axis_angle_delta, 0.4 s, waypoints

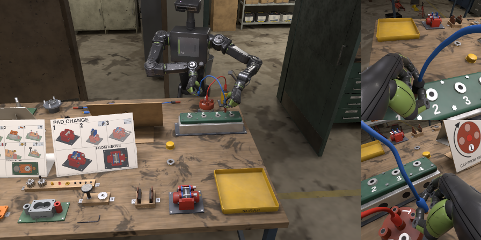R 463 153 144, 34 61 -72, 88 -47 1, 4, tips 18 34 106, 18 61 107, 6 45 63, -10 43 56, -22 42 50. L 611 331 167, 21 -62 -76, -95 -31 -1, 6, tips 18 -33 106, 18 -64 107, 6 -45 63, -10 -43 56, -22 -42 51. Base. Camera 2204 424 1106, -81 -19 -55, -22 98 0

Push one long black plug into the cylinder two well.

right position: 0.5 2.4 -0.4; rotation: 0.87 -0.49 0.00 10.8; gripper: 0.0; thumb: 0.1 0.6 -0.3; index: 0.1 -0.6 -0.3; middle: 0.0 0.0 0.0; ring: 0.0 0.0 0.0; little: 0.0 0.0 0.0
left position: 1.3 -3.8 -0.8; rotation: -0.94 -0.33 -0.01 5.4; gripper: 0.0; thumb: 0.1 -0.6 -0.3; index: 0.1 0.6 -0.3; middle: 0.0 0.1 0.0; ring: 0.0 0.0 0.0; little: 0.0 0.0 0.0
base: 0.0 0.0 0.0
